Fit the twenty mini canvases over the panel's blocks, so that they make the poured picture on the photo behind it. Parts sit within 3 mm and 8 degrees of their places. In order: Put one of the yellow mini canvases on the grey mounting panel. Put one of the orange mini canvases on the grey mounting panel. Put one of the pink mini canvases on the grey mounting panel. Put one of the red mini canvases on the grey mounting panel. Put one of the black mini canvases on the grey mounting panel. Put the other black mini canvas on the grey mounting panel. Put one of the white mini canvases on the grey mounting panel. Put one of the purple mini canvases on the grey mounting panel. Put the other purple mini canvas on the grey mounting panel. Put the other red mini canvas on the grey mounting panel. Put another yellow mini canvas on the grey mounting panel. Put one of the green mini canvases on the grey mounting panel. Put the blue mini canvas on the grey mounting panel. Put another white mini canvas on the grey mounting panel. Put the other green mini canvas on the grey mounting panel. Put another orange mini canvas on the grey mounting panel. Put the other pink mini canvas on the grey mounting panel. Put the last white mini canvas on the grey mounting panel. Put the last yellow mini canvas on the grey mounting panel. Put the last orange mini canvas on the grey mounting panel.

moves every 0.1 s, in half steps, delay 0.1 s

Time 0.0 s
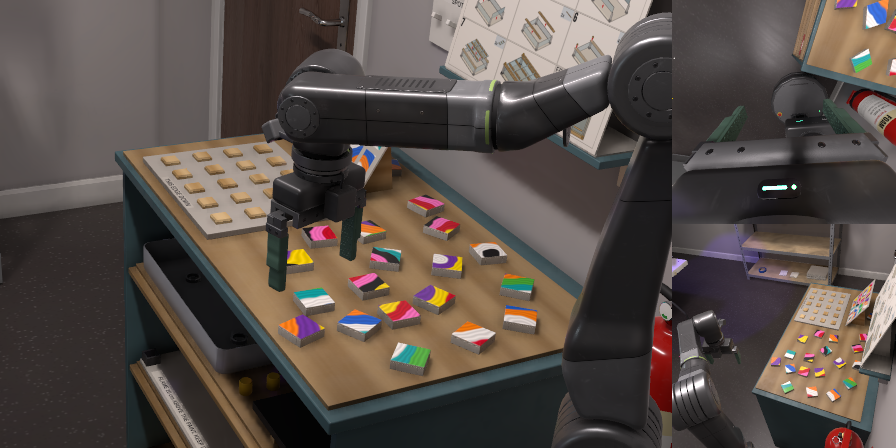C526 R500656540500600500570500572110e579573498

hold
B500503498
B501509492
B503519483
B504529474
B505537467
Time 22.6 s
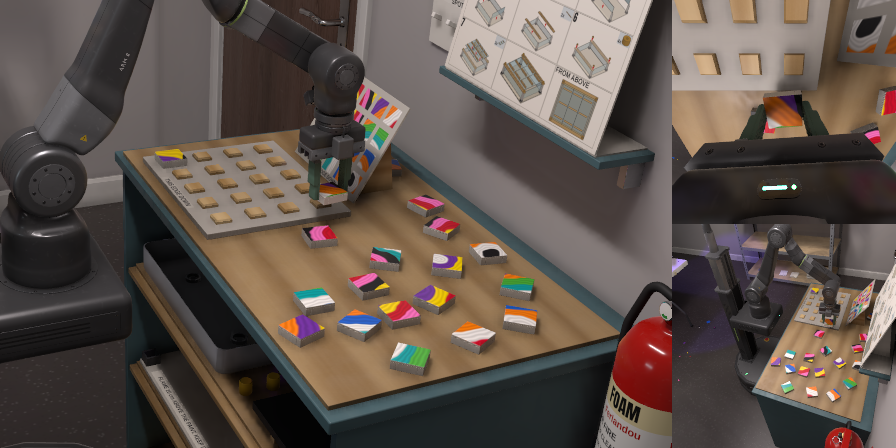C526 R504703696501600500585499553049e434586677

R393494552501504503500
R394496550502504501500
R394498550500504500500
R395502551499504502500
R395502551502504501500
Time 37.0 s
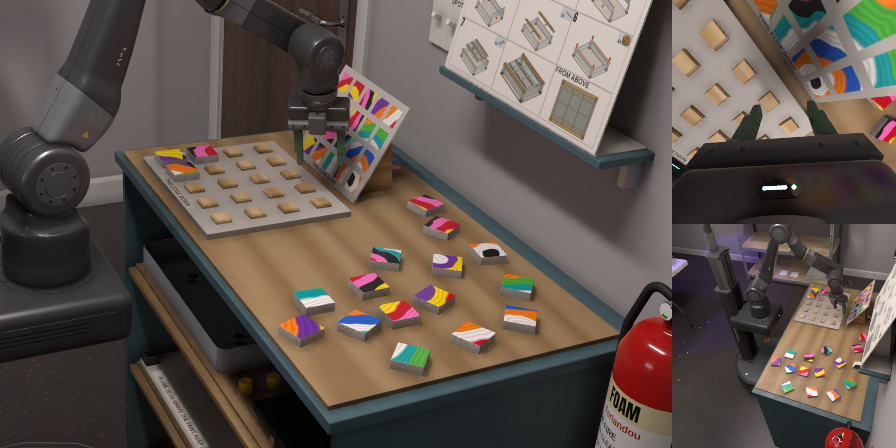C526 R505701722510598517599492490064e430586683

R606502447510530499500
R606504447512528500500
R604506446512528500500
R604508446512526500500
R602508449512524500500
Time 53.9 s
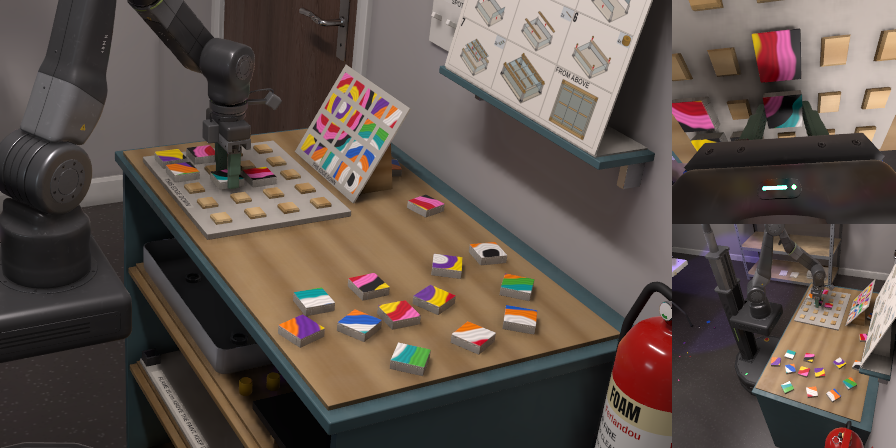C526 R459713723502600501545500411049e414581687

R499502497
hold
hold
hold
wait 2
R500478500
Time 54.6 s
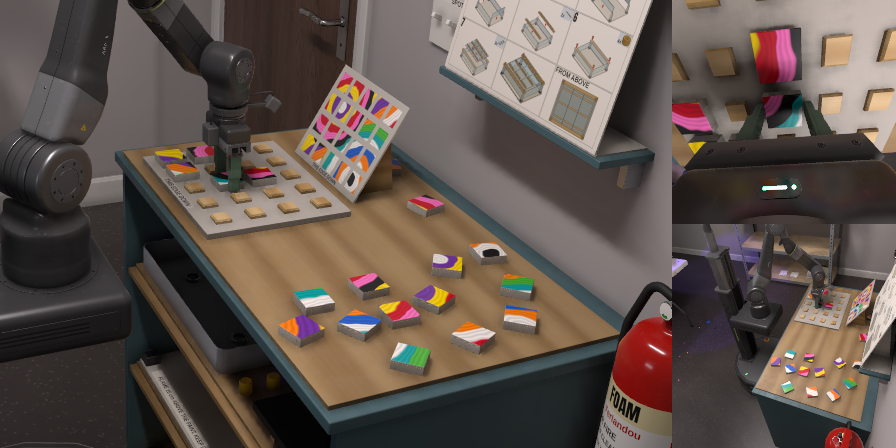C526 R459714723502600501545500411056e414582688

R502456497
R514450480
R530454459500500500508
R547464437
R560476421
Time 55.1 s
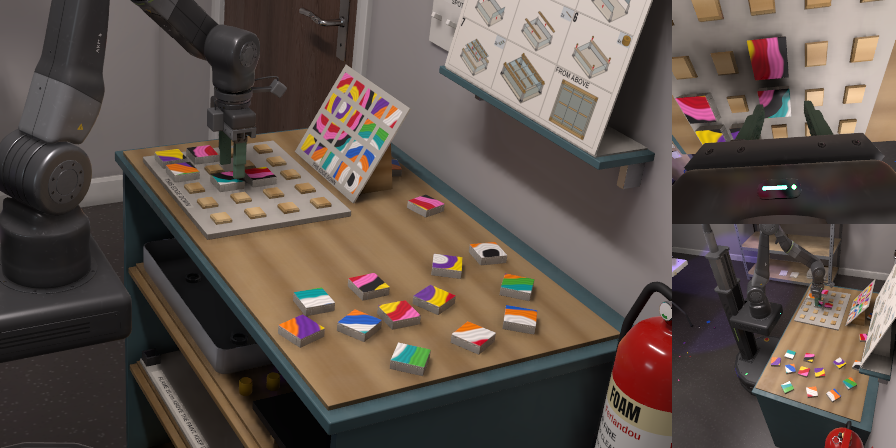C526 R464704717502600501546500411056e411578677

R565486413
R569492410500498500500
R570496408
R570498408
R569500410497500501500
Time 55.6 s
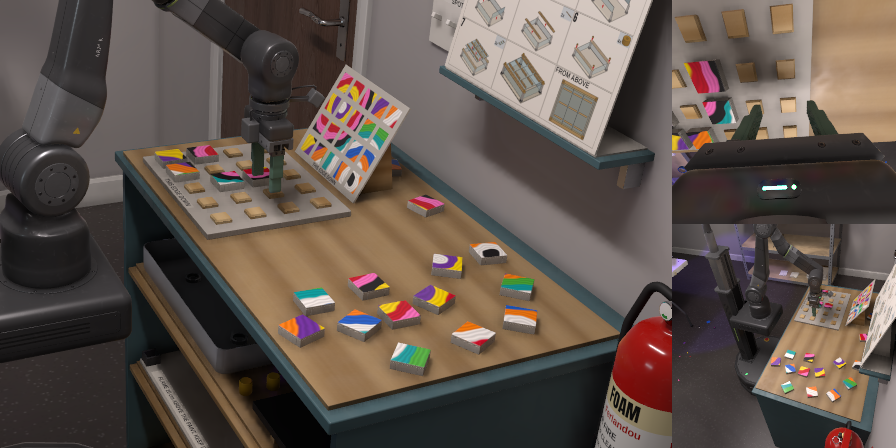C526 R480701695501600501546501411064e417578671

R570500408
R570502408
R570504408
R569506410498498499500
R569508410
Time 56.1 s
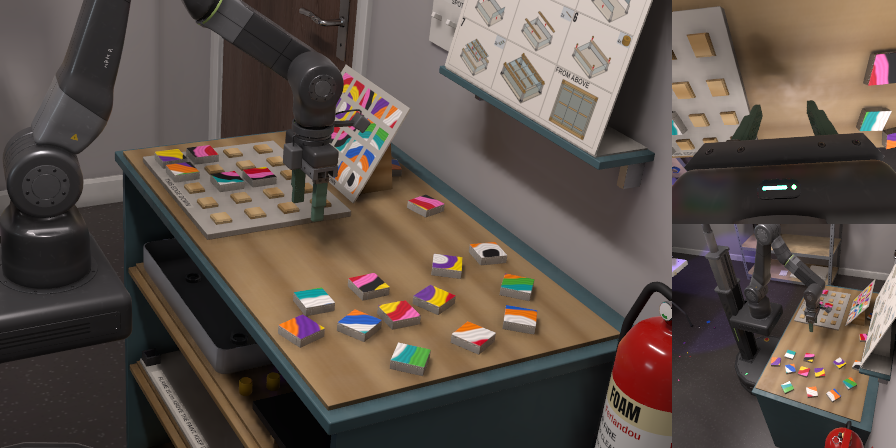C526 R499701670500600501546501411064e430581665

R569510410
R565512413
R557512424
R548512435
R538512448
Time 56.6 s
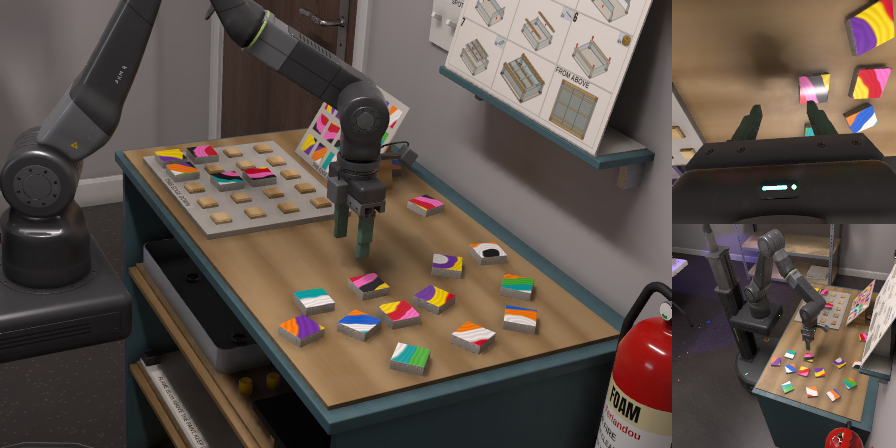C526 R517704646500600501547501412064e445588657

R529512461
R515508481
R503502495
hold
R497498501500500500500
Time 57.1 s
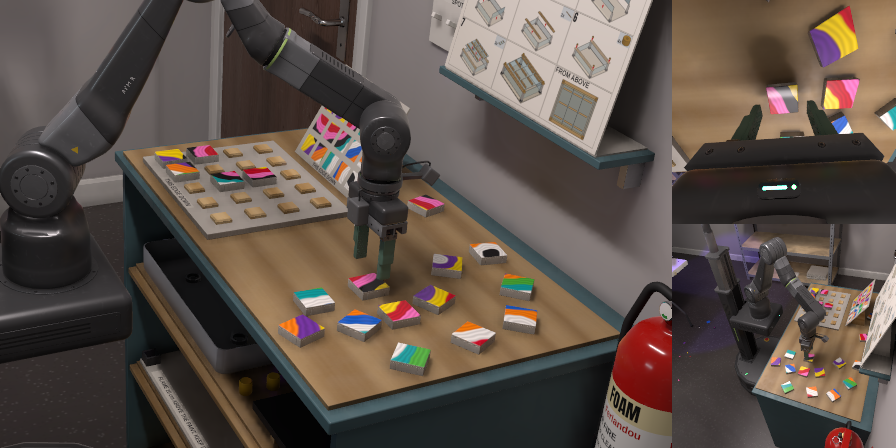C526 R524707637500600500547500412064e452592653

hold
R497502501
R496520503
R496542503
R496544503
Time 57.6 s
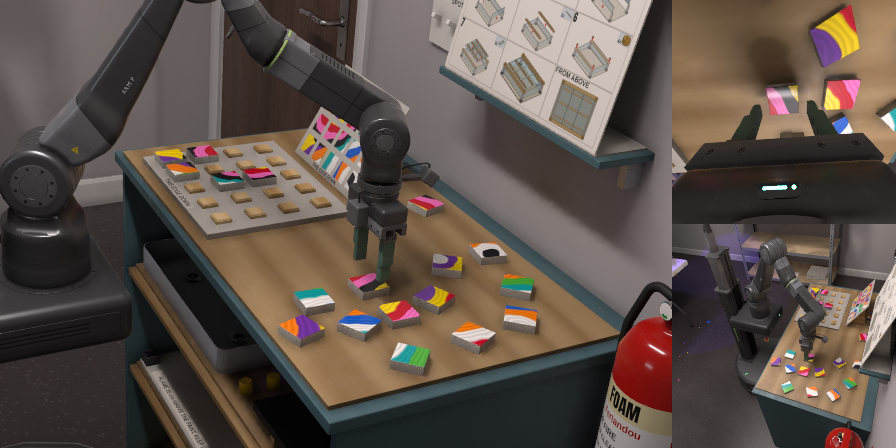C526 R524709637500600500547500412064e453593653

R497534501500500500476
R497518501
R497508501
hold
hold
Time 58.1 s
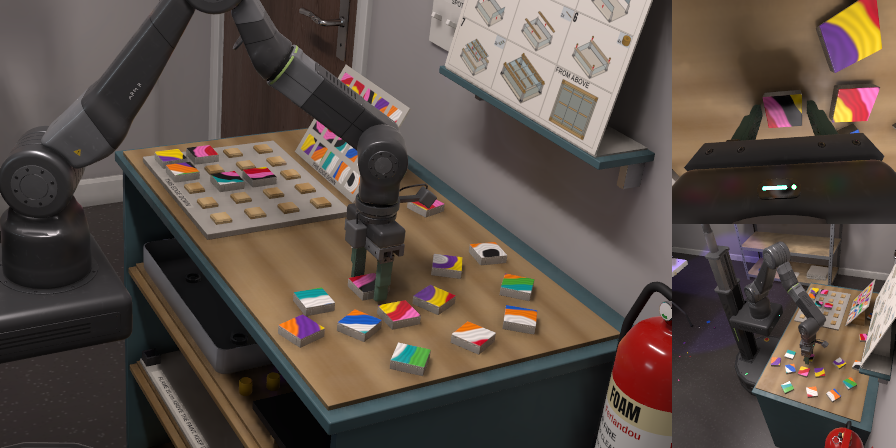C526 R524717637500600500547500412064e457596653

hold
hold
hold
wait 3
R496496503
hold
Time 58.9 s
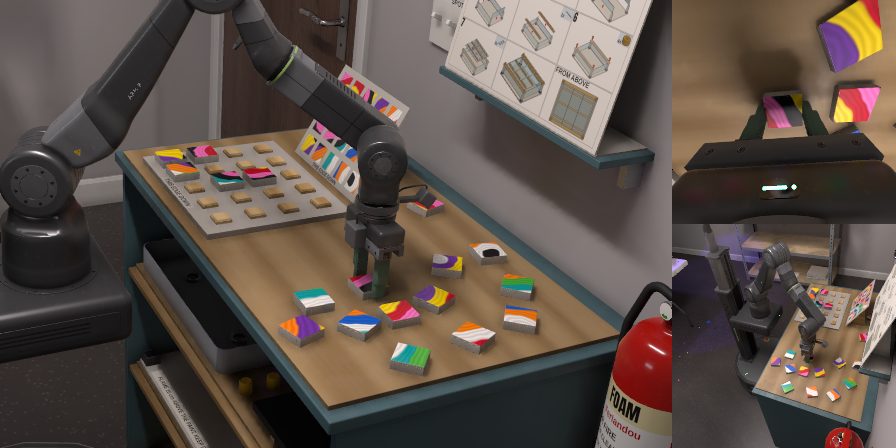C526 R524717637500600500547500412049e457596653

hold
hold
R497474501
R495450504
R486444529
R476452560
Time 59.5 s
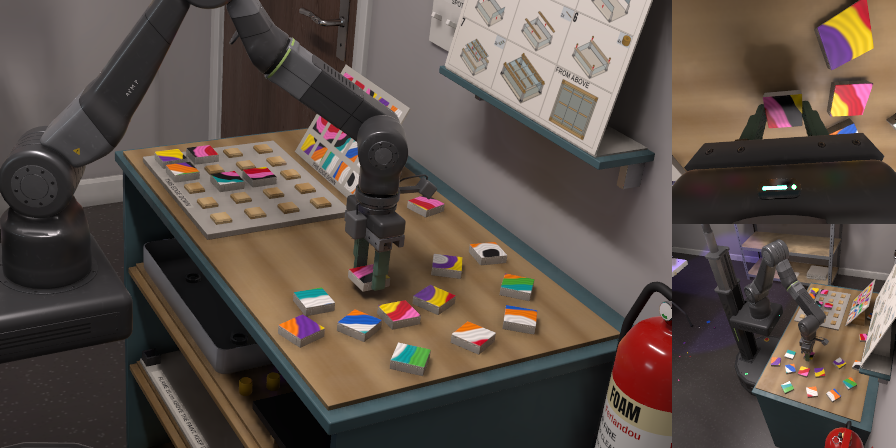C526 R524711638500600500547500412049e454594653

R466464589
R460476608
R456484615
R455488617
R455490617
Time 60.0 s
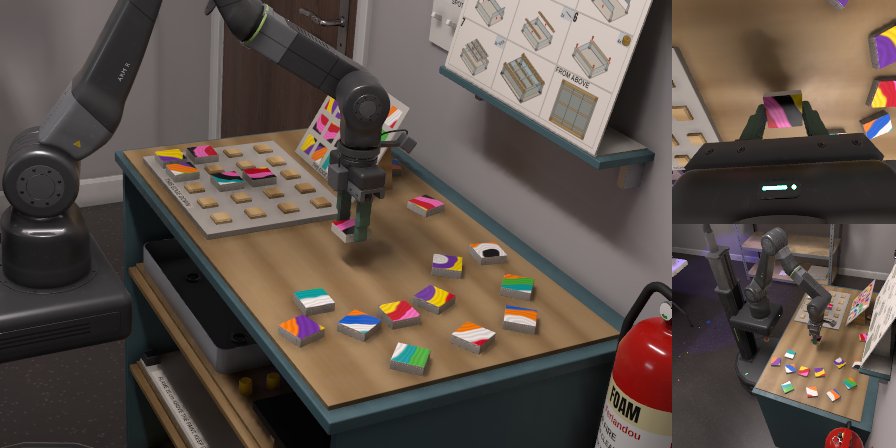C526 R515703662500600500547500412049e442587664

R455492617
R455496617
R455498617500502500500
R455500617
R456502615
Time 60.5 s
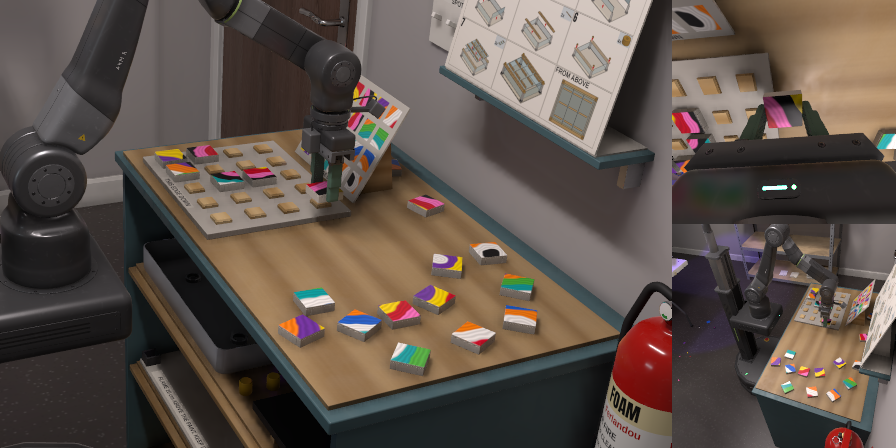C526 R503701695500600499547499411049e433585676

R459504614
R460506613
R461510602
R466512589
R471512571
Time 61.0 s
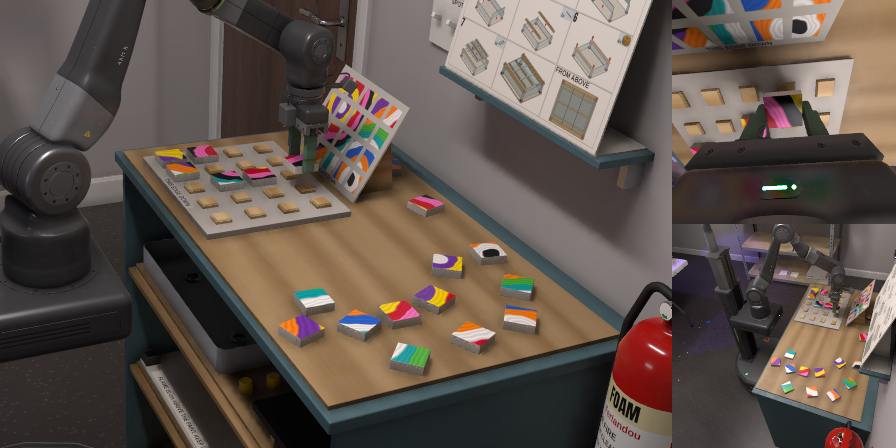C526 R491704729500600499546499411049e429588692

R480512553
R490506526503502499500
R496502507
R498498499502500501500
R499498497
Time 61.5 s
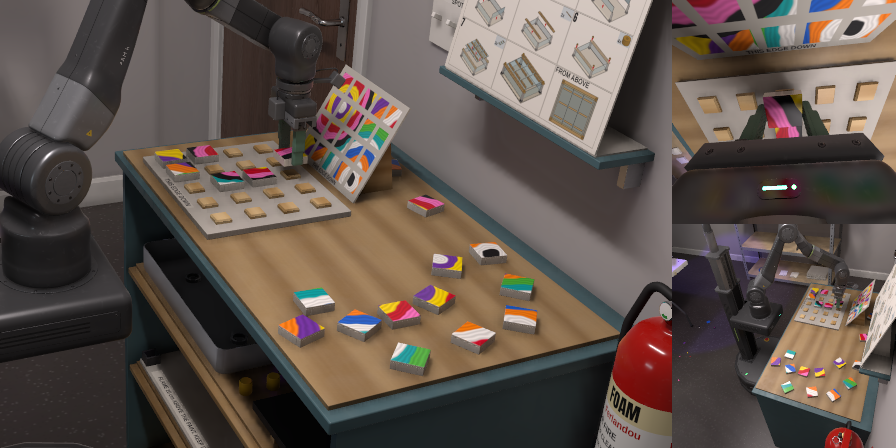C526 R488706738500600500545500411049e428590696

hold
hold
hold
R499500497
R500500496
hold
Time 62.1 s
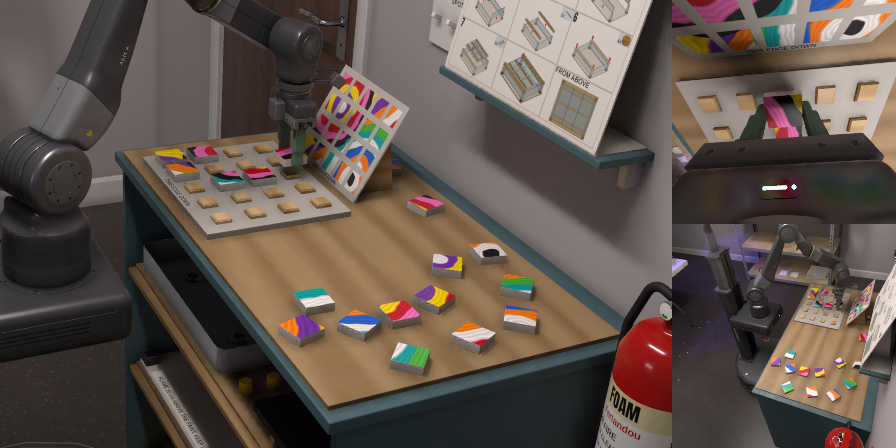C526 R488706738500600500546500411049e429590696

hold
hold
R499512497
R500526496501500498500
R499528497
R497522496
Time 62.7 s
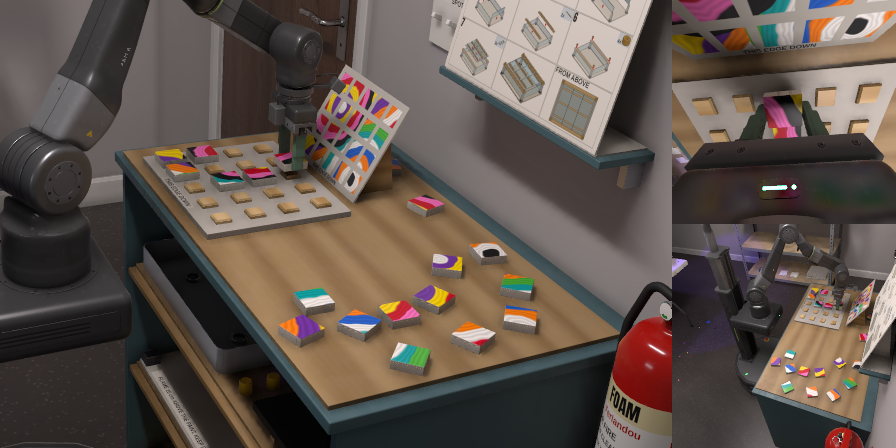C526 R488709738500600500546500411049e430591697

R499518497
R498512499500500500510
R498506499500500500507
R497504498
hold
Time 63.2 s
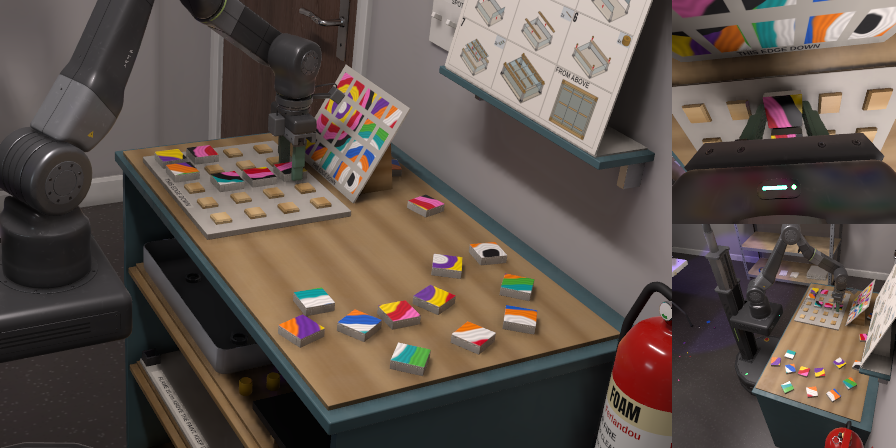C526 R488714738501600501546500411049e431592699

hold
hold
hold
hold
R499476497
R499452493
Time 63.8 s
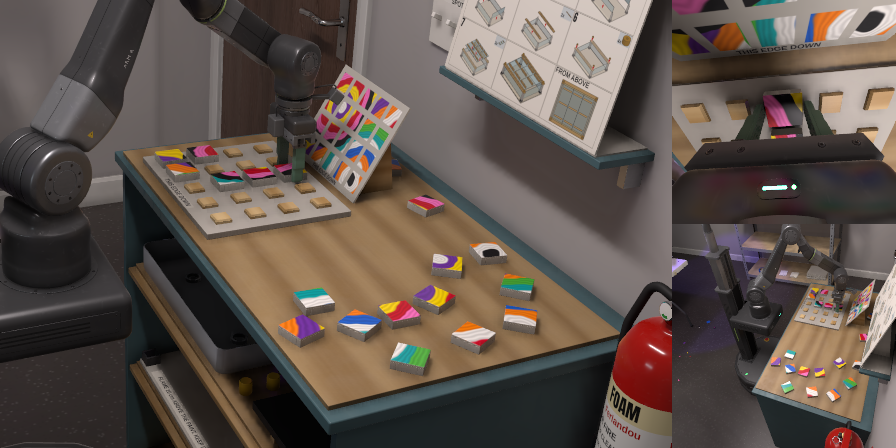C526 R488713738500600500546500411056e431593699

R503446470
R508454440500500500508
R512468410
R513478391
R514486382500502500500
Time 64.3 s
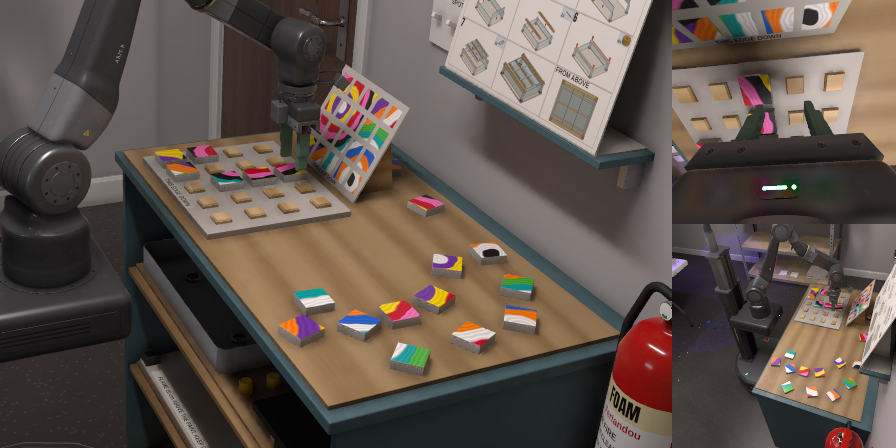C526 R490702723501600501546500411063e427586688

R513492379
R513494379
R513496379498502499500
R515500380
R515502380
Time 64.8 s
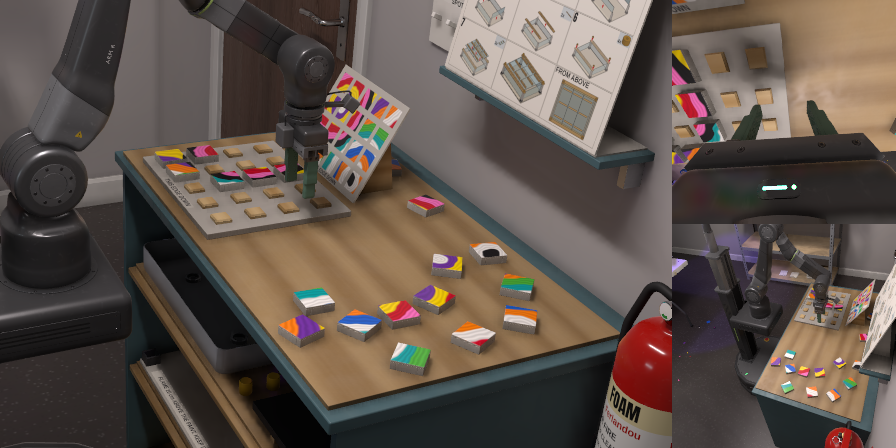C526 R494700689501600501544501410064e425581673

R515502380497500501500
R515502380497502501500
R515506380
R513508379
R515510380
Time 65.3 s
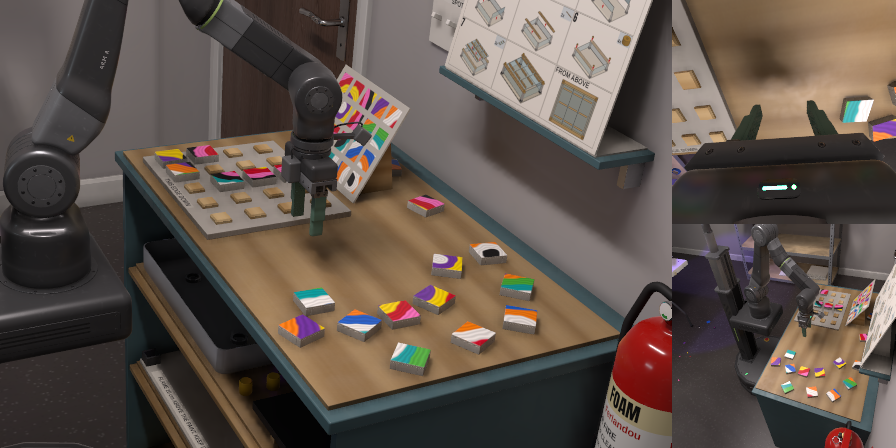C526 R498701656500600501543501410064e428581661

R515510384498502499500
R515512396
R512514410
R509514427
R505512446
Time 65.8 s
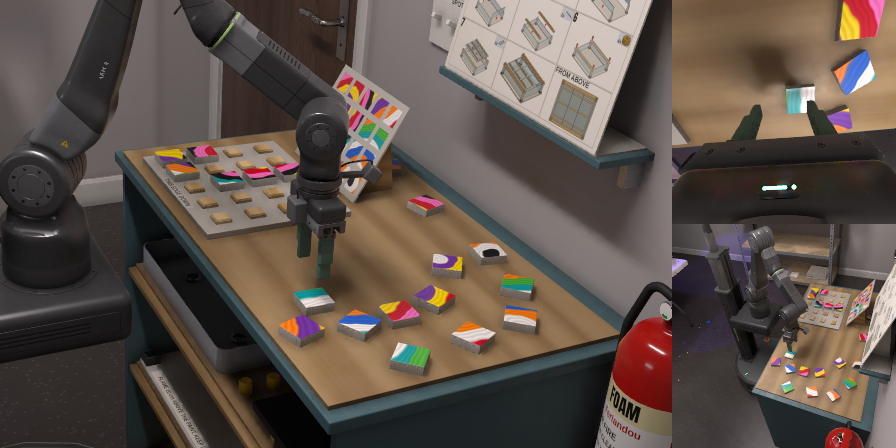C526 R501705628500600501543501410064e435583650

R502508471
hold
hold
hold
hold
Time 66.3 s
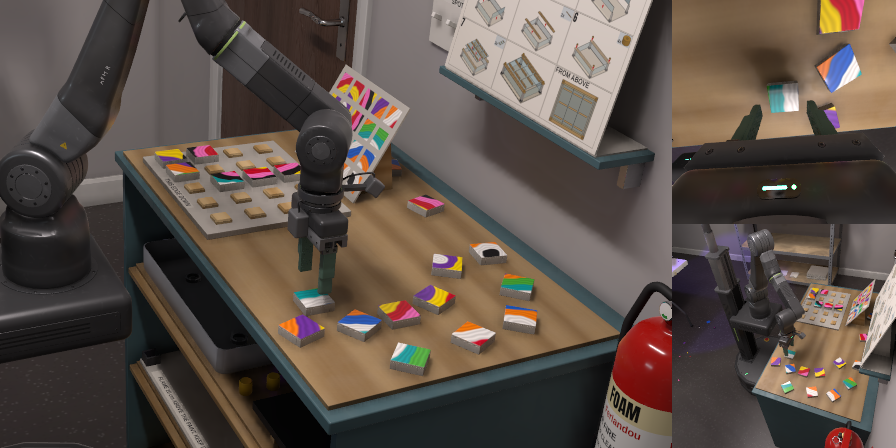C526 R502706622500600500543500410064e438585647

hold
R499498502
R498498503
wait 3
R499522502
R499546502500498500500
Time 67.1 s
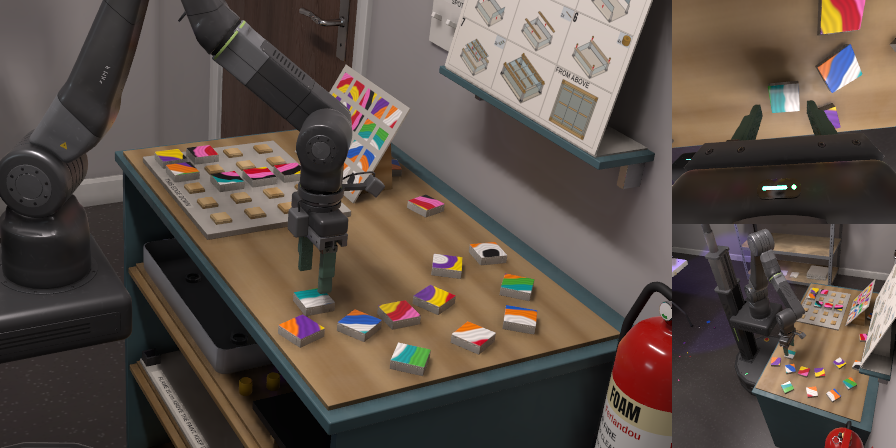C526 R502707623501600500543500410064e438585647

R500548500
R500534500500500500476
R497518501500500500500
R497508501
hold
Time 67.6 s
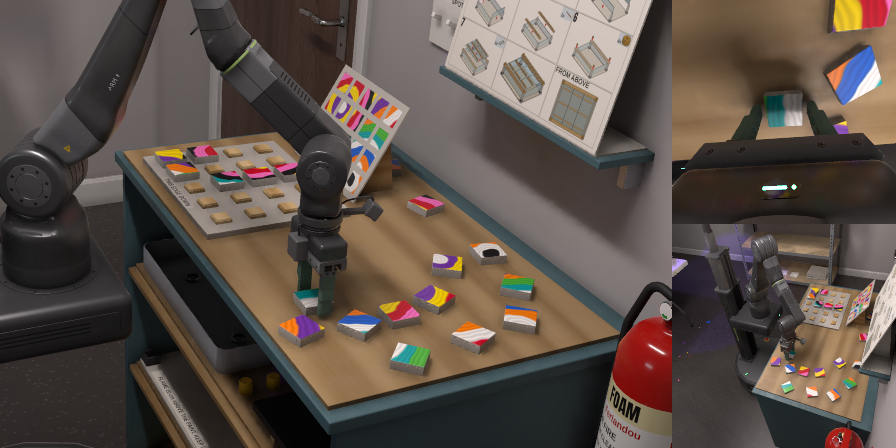C526 R502717623500600500544500410064e445588646

hold
hold
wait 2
R497476501
R495454504
R485448523
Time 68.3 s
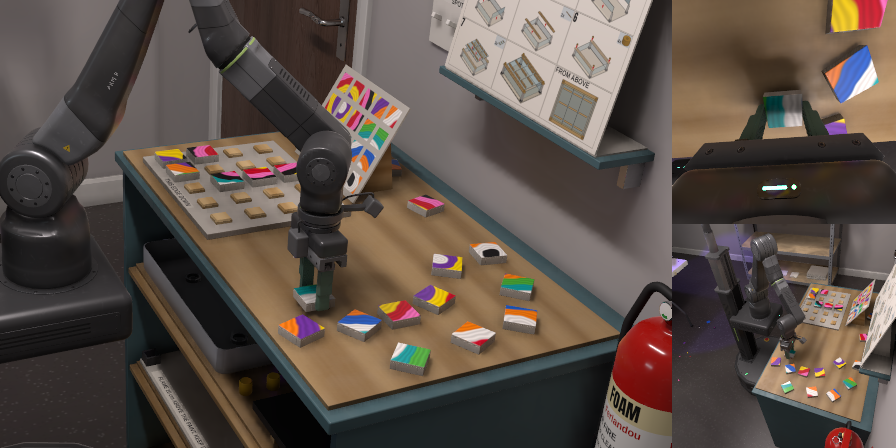C526 R502714623500600500543500410049e444588646

R472452546
R455462569
R445474586500498500500
R440482595
R436488597
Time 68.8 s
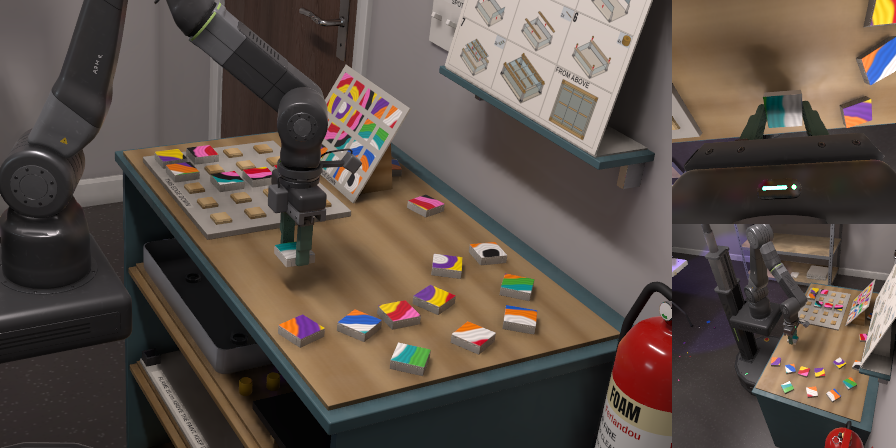C526 R492704640500600499544499410049e429580653

R436492597
R438494598
R438496598
R438498598502498501500
R438498598
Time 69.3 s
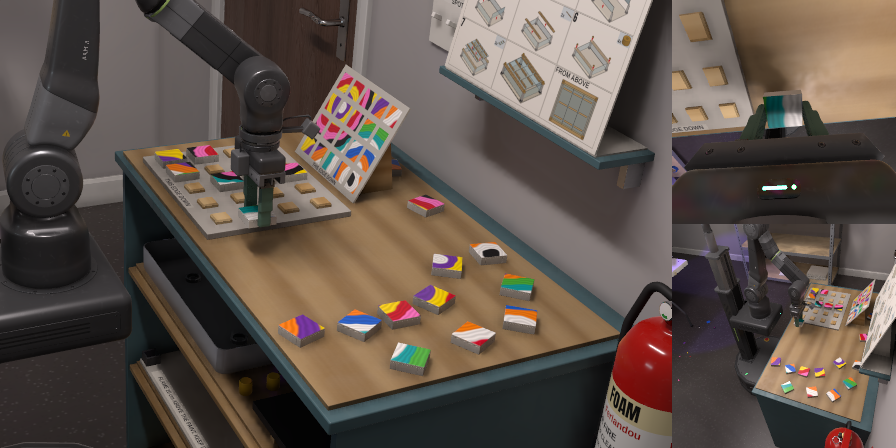C526 R475702667500600499544499410049e413576660

R438500598
R438502598
R438504598
R441506597502498501500
R443508594
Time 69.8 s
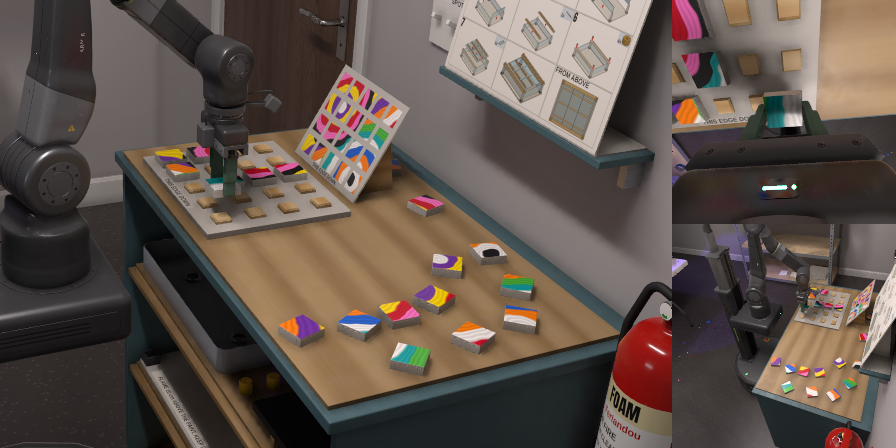C526 R458702694500600499545499411049e404575664

R448510585
R454512573
R464514560
R473514544
R485508523
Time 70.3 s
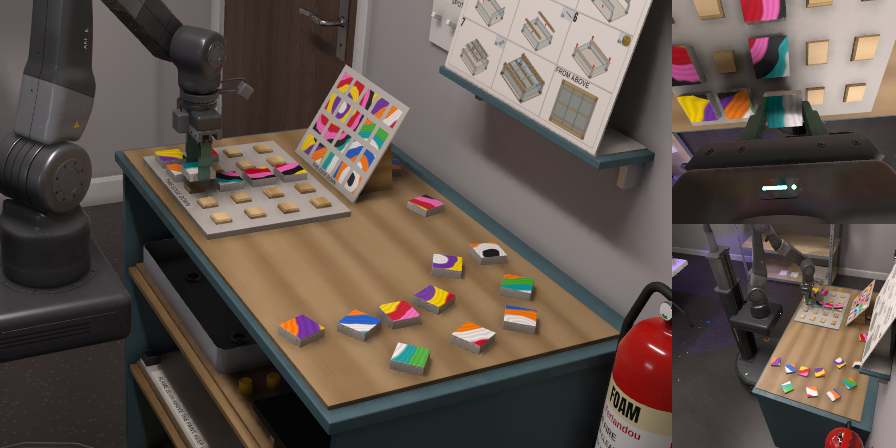C526 R445706714500600499546499411049e402576672

R496502507
hold
hold
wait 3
R502500497
hold
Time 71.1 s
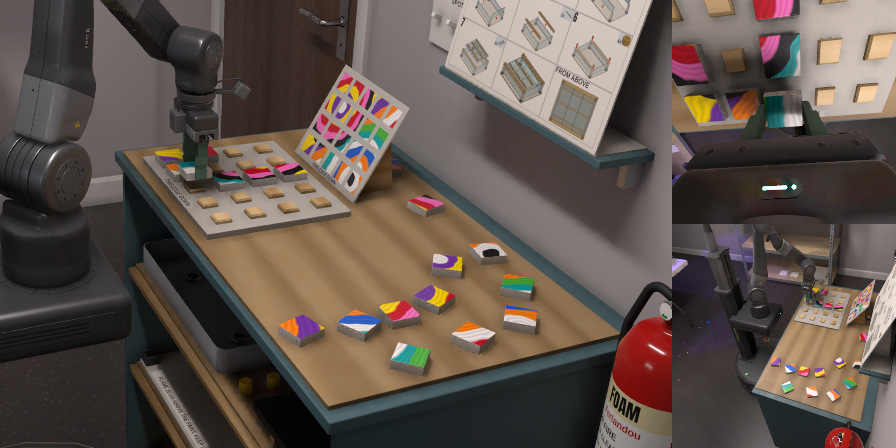C526 R444706716500600500546500411049e402576675

hold
hold
R499514497
R498528495
R499530497
R500522500
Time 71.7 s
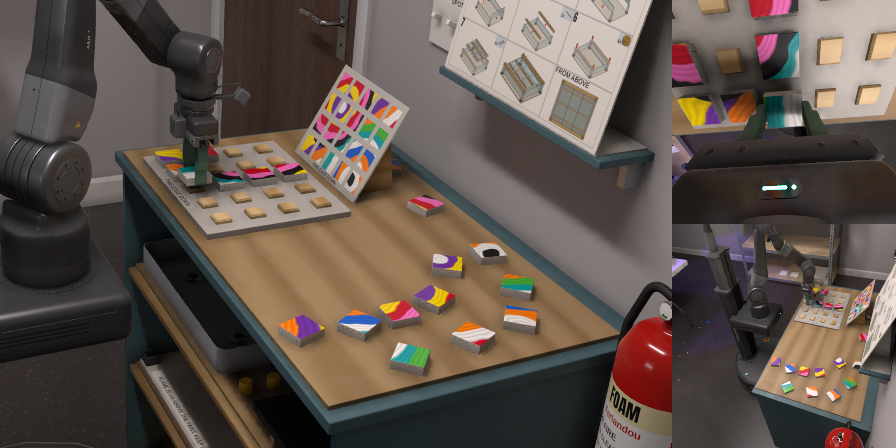C526 R444710715500600500546500411049e404577677

R500516500
R501512498500500500510
R499508497500500500507
hold
hold
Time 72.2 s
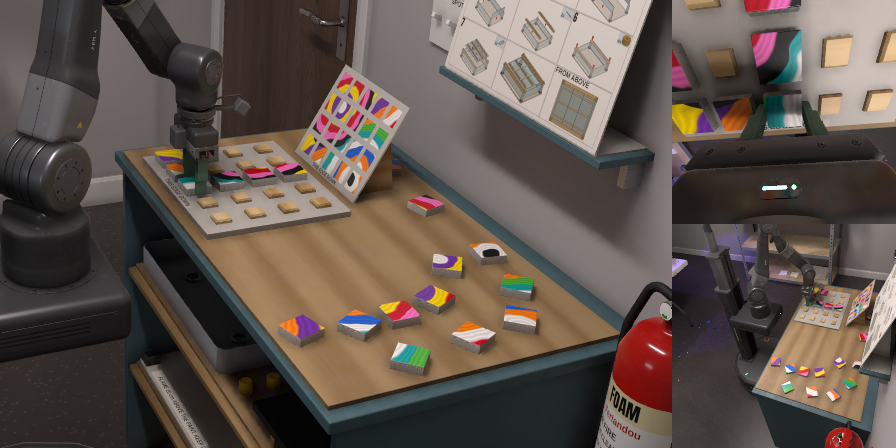C526 R445714715500600500546500411049e406578681

hold
hold
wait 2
R500476500
R503454495
R511450472500498500500
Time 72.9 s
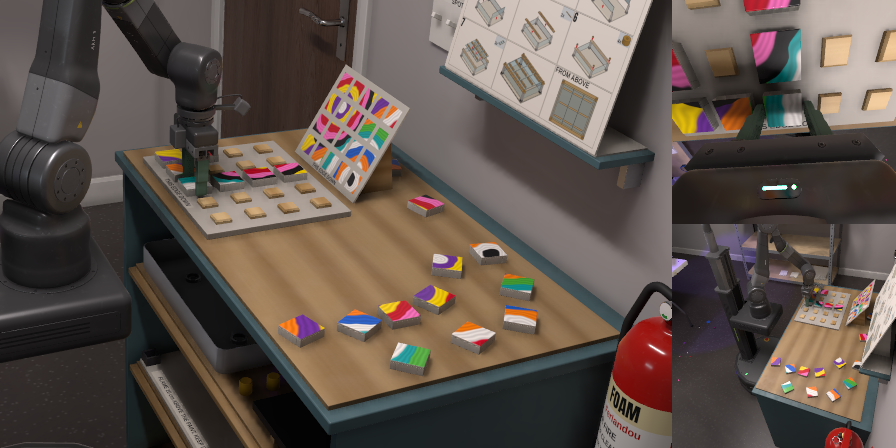C526 R445712715500600500546500411056e405578679

R524456449500496500508
R536468424500494500500
R545478404500492500500
R548486394500492500500
R551492393498492499500
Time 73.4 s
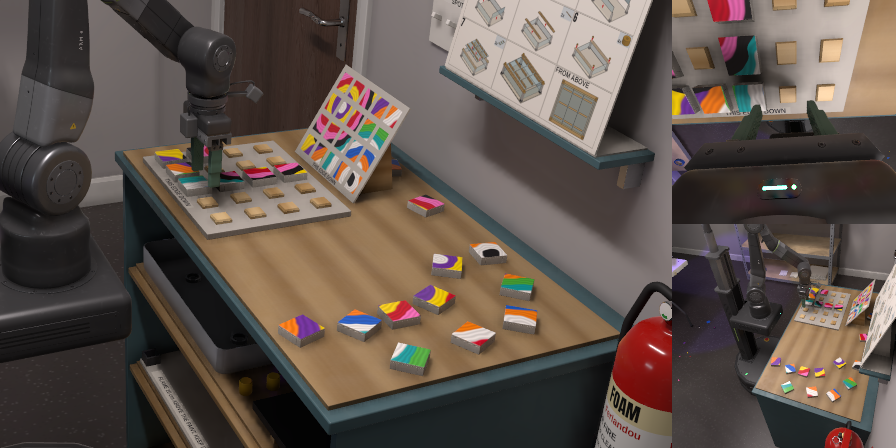C526 R452702699500600500550501413064e401574665

R551496393498492499500
R551498393498490499500
R551498393498490499500
R551500393498492499500
R551502393498492499500
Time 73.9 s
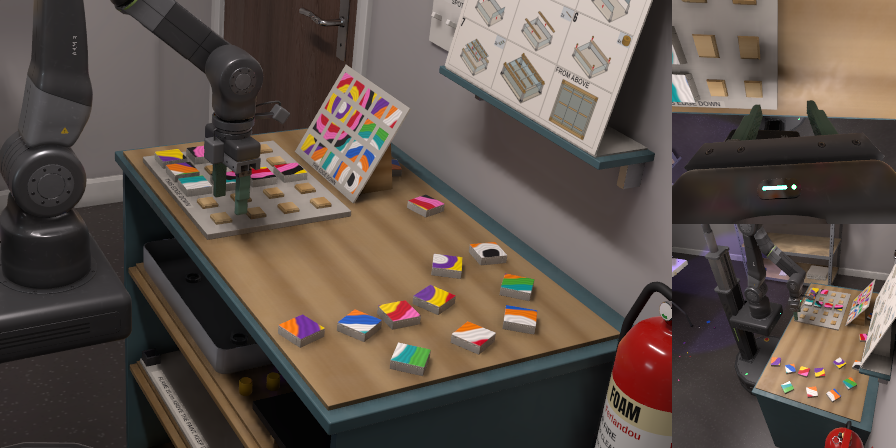C526 R466700670500600501557501418064e403574659

R551502393497492498500
R551504393497490498500
R552506391498490499500
R552508391497492501500
R552508391497492501500
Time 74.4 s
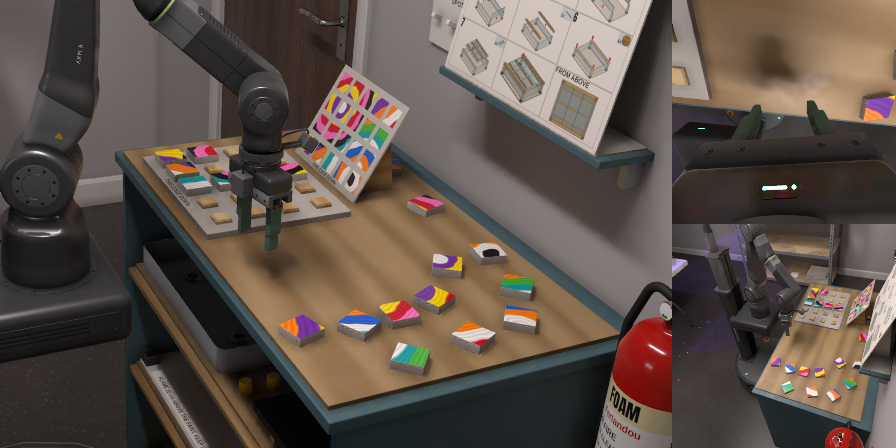C526 R481701637500600501564501423064e419577652

R551510393498492499500
R550512395498492499500
R544512405498494499500
R539514419498494499500
R532514435
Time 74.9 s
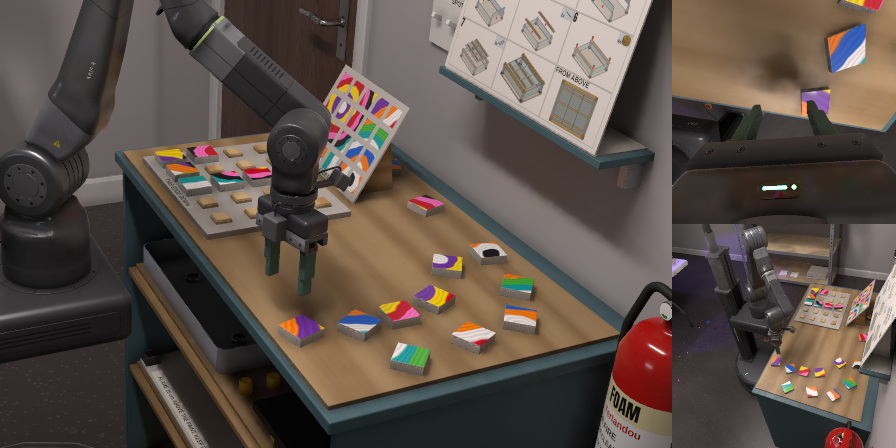C526 R493704611500600501569501427064e432582642

R522514453498498499500
R510508474
hold
R499498502
hold
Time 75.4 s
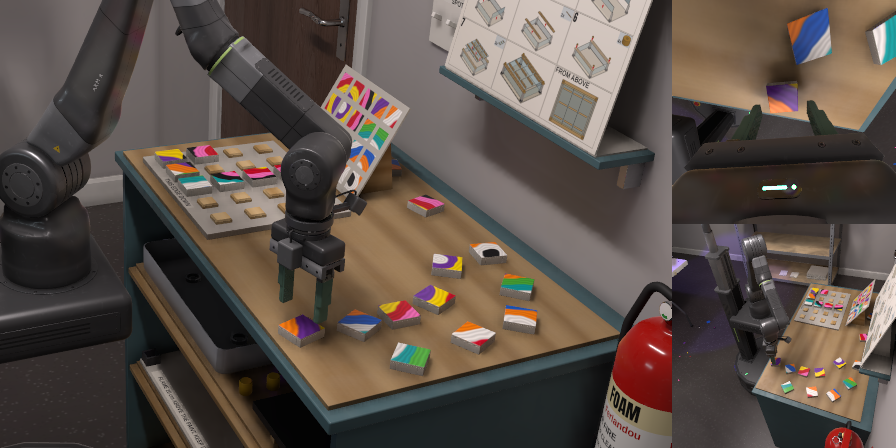C526 R498707600500600500570500429064e439586637

hold
hold
R498498503
hold
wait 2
R496524503
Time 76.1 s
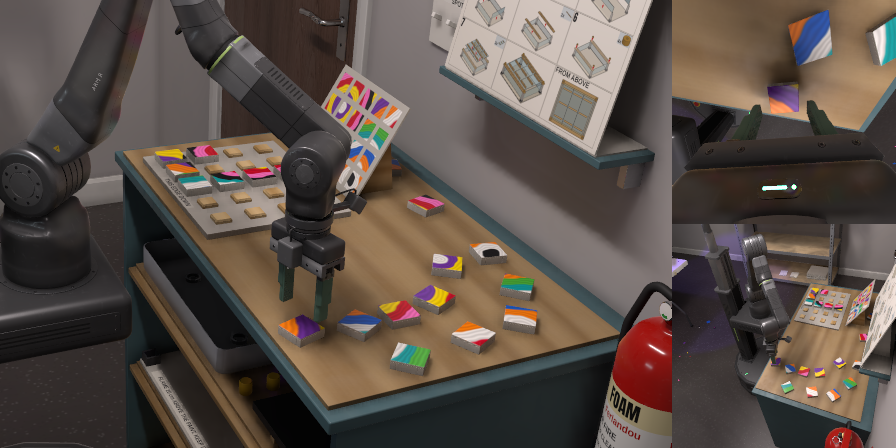C526 R498706600500600500570500429064e439586637

R496546503
R499546502
R499534502500500500476
R499520502
R497508501
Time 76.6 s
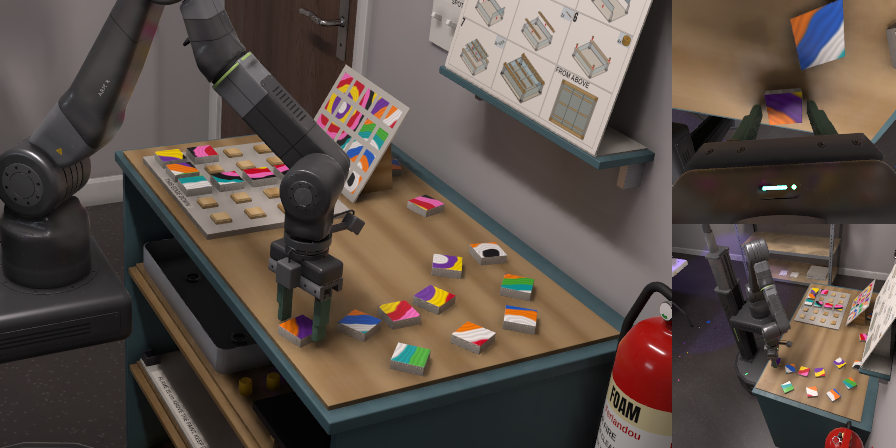C526 R498716601500600500570500429064e444590635

hold
hold
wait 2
R497478501
R498456503
R499448527500494500500
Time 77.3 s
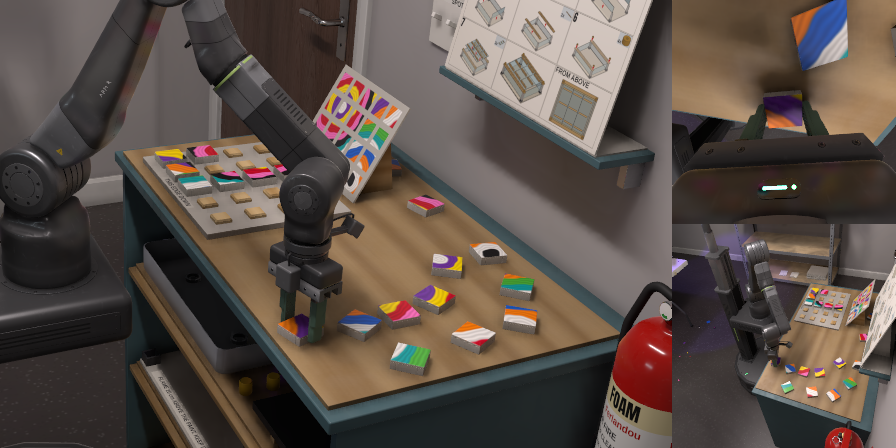C526 R498715601500600500570500429049e444589635

R497452554500486500500
R497462583500476500500
R495474603500468500500
R495484612500466500500
R495488614502464501500
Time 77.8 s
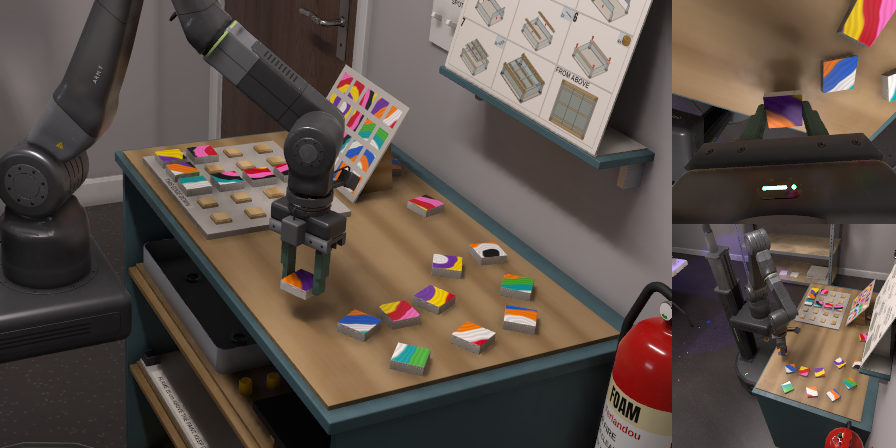C526 R497704618500600499581500442049e435583645

R497490615503464499500
R497494615503464499500
R497494615500462500500
R495496614500462500500
R494498616503464499500
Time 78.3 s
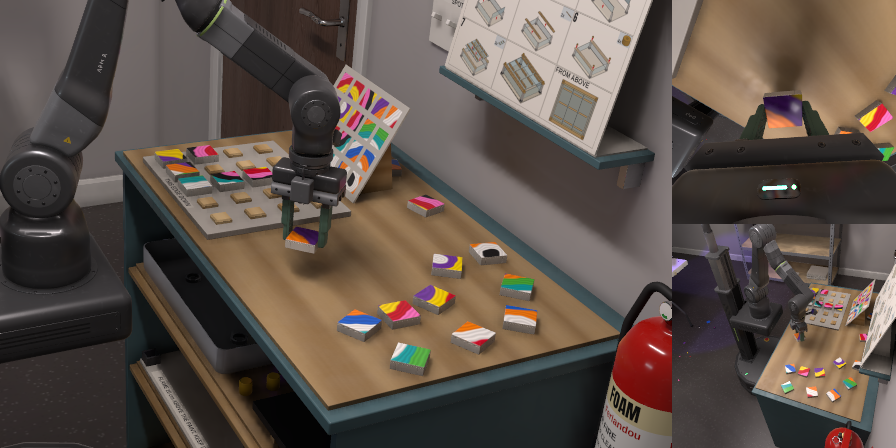C526 R497702649500600499596500474049e429581658

R495500614503464499500
R497500615502464501500
R497500615502464501500
R497502615500464500500
R495504614500466500500
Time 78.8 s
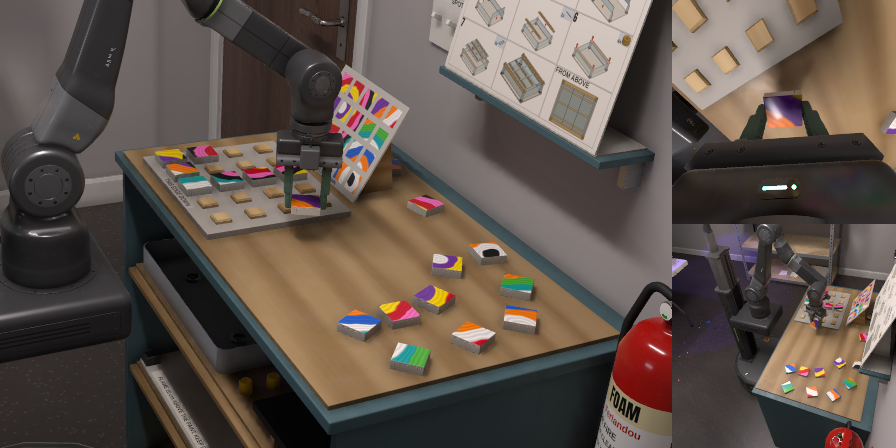C526 R496702681500600500600500508049e428582669

R497506615503466499500
R497508611503468499500
R497510599502472501500
R498510586502478501500
R497510567503484499500
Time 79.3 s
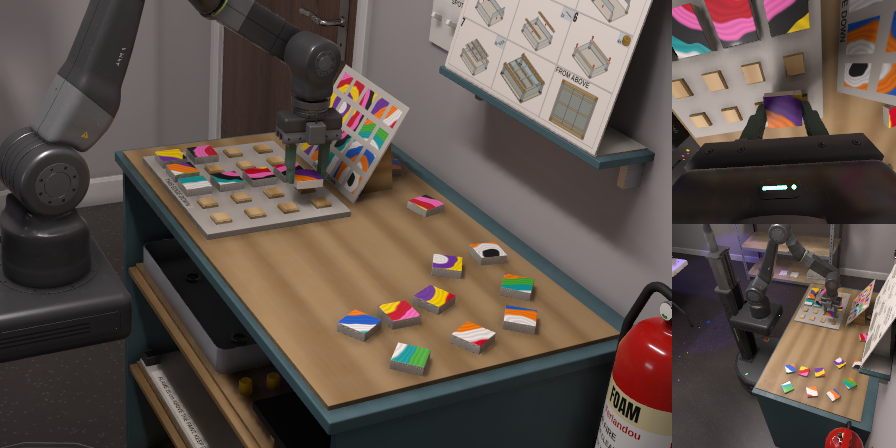C526 R496704712500600499592500538049e431586683

R498512549501490498500
R499506527
hold
hold
hold
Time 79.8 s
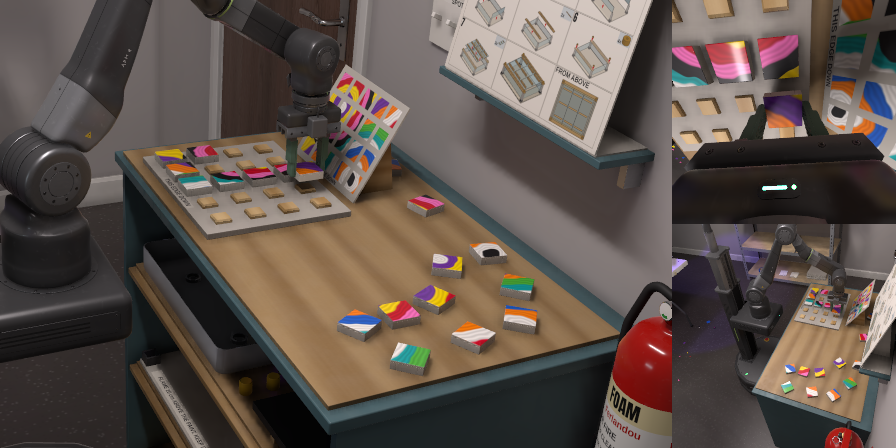C526 R496706724500600500589500546049e432589690

hold
hold
R499500497
R500500496
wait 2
R498498499
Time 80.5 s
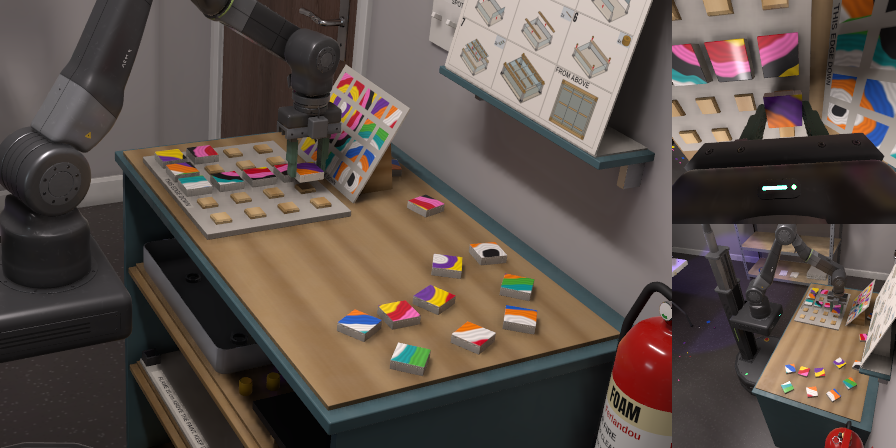C526 R496706723500600500589500546049e432589690

hold
R498506499
R498520499
R498526499502498501500
R498524499
R498520499500500500500
R498514499
